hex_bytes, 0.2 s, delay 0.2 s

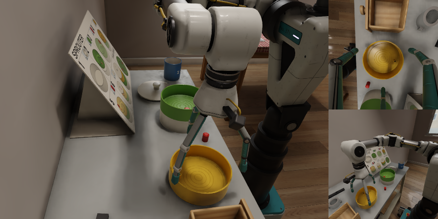R 115 401 375, 0 100 0, -96 0 28, 172, tips 0 -92 200, 80 46 200, -80 46 200. Camera 1336, 4 58 81, 100 -6 0

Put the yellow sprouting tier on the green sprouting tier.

8028048CF80080080029F80088A82873C79683B8AF79583B
